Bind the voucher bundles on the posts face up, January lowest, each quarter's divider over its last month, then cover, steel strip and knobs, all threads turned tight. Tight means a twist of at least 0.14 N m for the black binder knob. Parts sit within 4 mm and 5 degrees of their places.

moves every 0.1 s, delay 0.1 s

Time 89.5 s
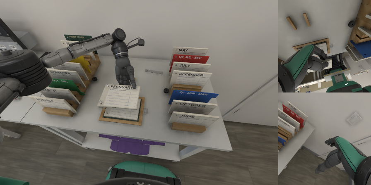C554 R615556299500600501514499599096t515488623i521606624m504606625r487607622l472604602e627538197 L495593322535504406509400499002t515462624i524446625m506444625r490457556l478458551e427553301 E508545

L500507500
L500511499
L500513499
L499513500
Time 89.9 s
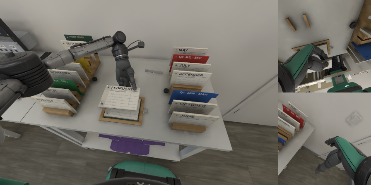C554 R615556299500600501514499599096t515488623i521606624m504606625r487607622l472604602e627538197 L495597322535504406508400499002t515462624i524446625m506444625r490457556l478458551e428554301 E508545

L499512500500500499500
L500511500499500495500
L501509499499500490500
L501505500498500488500e498505496
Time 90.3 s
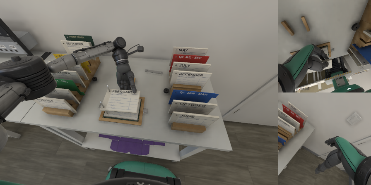C554 R615556299500600501514499599096t515488623i521606624m504606625r487607622l472604602e627538197 L495602322535502406504400499002t515462624i524446625m506444625r490457556l478458551e429557301 E508545

L500501500498500490500
L500500500499500494500
hold
hold
